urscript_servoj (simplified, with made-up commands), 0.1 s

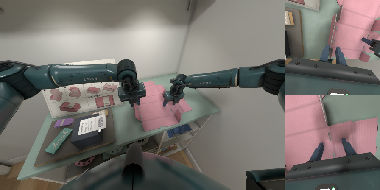R joints 98 39 -122 91 -92 55 43, 526 -214 16, 17 3 -98, 18 -98 0, 59. L joints 92 21 -92 105 -100 83 -86, 438 10 135, 21 -8 -98, 14 -98 11, 22. Torso joints 360. Base. Camera 110 -5 494, 73 -5 -68, -7 -100 0
right: servoj([1.7019, 0.6749, -2.1372, 1.5883, -1.5994, 0.9526, 0.7466])
right: rq_move(117)
left: servoj([1.6077, 0.3709, -1.6048, 1.8388, -1.7415, 1.4418, -1.5026])
left: rq_move(204)
set_torso([0.360])
set_base([0.000, 0.000, 0.0000])

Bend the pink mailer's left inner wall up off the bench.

right: servoj([1.6822, 0.6666, -2.1431, 1.5766, -1.6019, 0.9394, 0.7482])
left: servoj([1.6061, 0.3212, -1.6352, 1.9792, -1.8195, 1.4657, -1.3110])
